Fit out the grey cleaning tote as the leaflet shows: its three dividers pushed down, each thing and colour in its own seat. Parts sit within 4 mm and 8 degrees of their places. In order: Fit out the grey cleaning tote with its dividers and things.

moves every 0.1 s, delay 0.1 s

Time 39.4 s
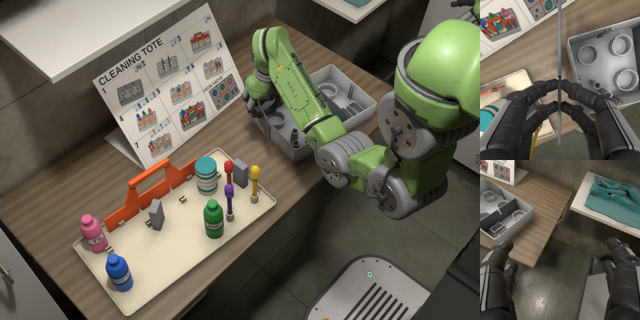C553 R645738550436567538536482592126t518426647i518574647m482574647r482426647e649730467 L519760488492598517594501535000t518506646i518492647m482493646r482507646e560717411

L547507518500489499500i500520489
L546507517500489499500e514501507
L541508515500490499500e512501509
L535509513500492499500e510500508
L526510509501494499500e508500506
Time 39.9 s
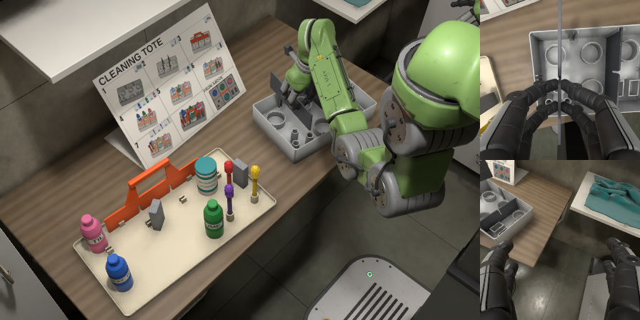C553 R645738550436567538536482592126t518426647i518574647m482574647r482426647e649730467 L543764498490599514585501553000t518506646i518492646m482493646r482507646e567717415

L516510504501496499500e505502503
L508509501e502502501
Le501501501
hold
hold
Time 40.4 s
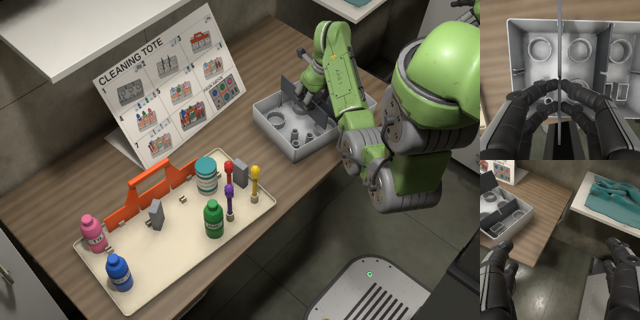C553 R645738550436567538536482592126t518426647i518574647m482574647r482426647e649730467 L549768500490599514582500557000t518506646i518492646m482493646r482507646e568717416

hold
hold
L499499497
hold
Lr500483492
hold
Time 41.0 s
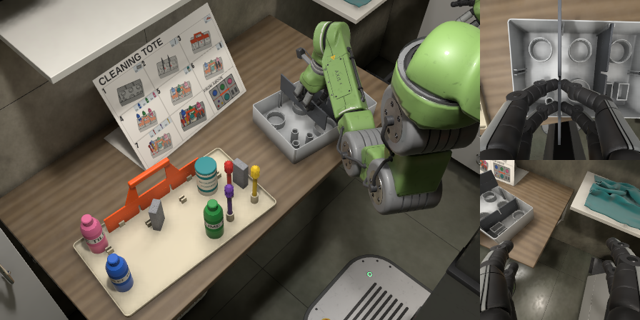C553 R645738550436567538536482592126t518426647i518574647m482574647r482426647e649730468 L549768500490599514582500557000t518506646i518492646m482493646r482507646e568717415

hold
L500501499500500501500
L501502499499501502500
L501503499499501503500
L500503499500501502500
L500503499
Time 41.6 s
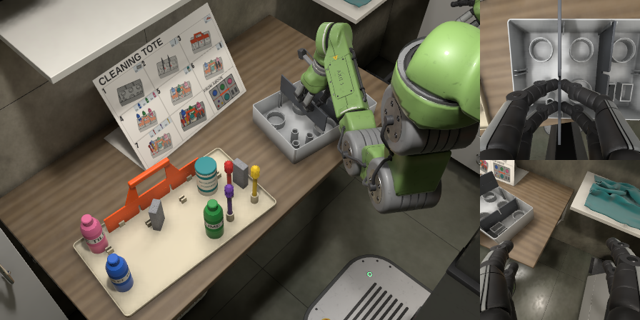C553 R645738550436567538536482592126t518426647i518574647m482574647r482426647e649730468 L549770500488598513583503556000t518506646i518492646m482493646r482507646e568718416

L500503499
L500504499
L500505499
L500505498
L500504498
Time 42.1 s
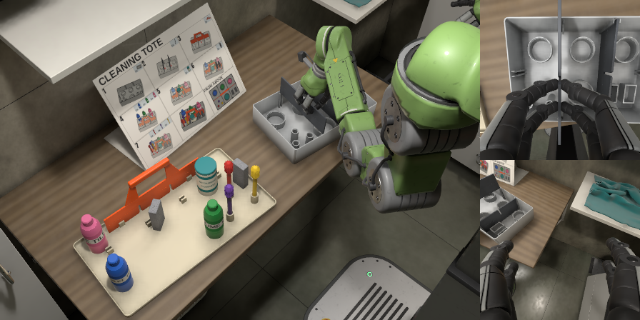C553 R645738550436567538536482592126t518426647i518574647m482574647r482426647e649730468 L549772500488598513583503556000t518506646i518492646m482493646r482507646e568718416

L500504499
L500505499
L500505498
L500505498
L500505499
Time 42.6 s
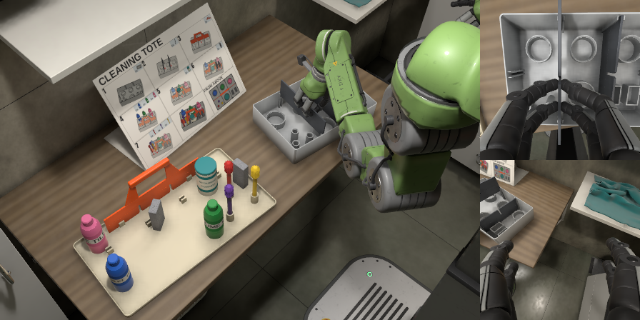C553 R645738550436567538536482592126t518426647i518574647m482574647r482426647e649730468 L549775500488598513583503556000t518506646i518492646m482493646r482507646e568719415

L500505499
L500504499
L500504498
L500505498
L500505498
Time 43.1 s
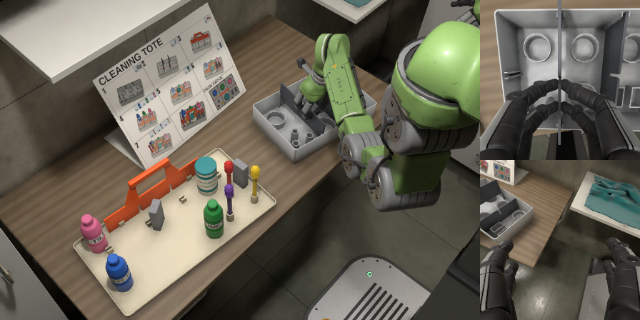C553 R645738550436567538536482592126t518426647i518574647m482574647r482426647e649730468 L549778500488598513583503556000t518506646i518492646m482493646r482507646e568720415

L500505499
L500505499
L500505499
L500504499
L500504498
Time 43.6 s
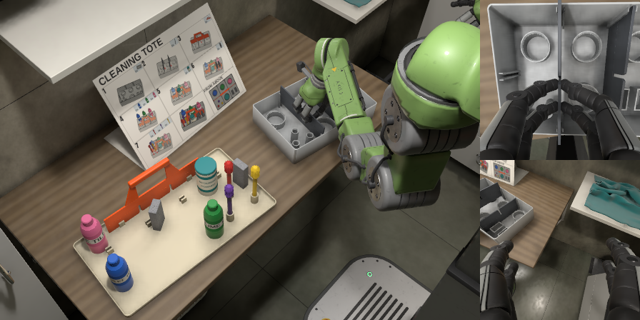C553 R645738550436567538536482592126t518426647i518574647m482574647r482426647e649730468 L549781500488598513583503556000t518506646i518492646m482493646r482507646e568720415

L500505498
L500505498
L500504499
L500504499
L500505499
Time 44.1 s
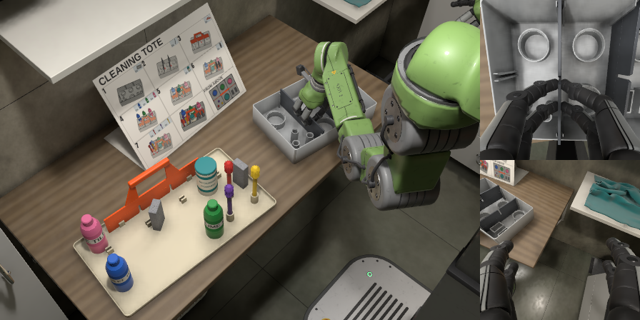C553 R645738550436567538536482592126t518426647i518574647m482574647r482426647e649730468 L549784500488598513583503556000t518506646i518492646m482493646r482507646e568721415

L500505499
L500505499
L500505498
L500505498
hold
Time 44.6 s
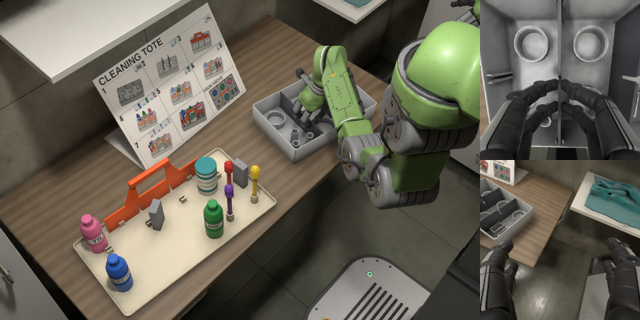C553 R645738550436567538536482592126t518426647i518574647m482574647r482426647e649730468 L549787500488598513583503556000t518506646i518492646m482493646r482507646e568721415

L500502498
hold
hold
L500499499
hold
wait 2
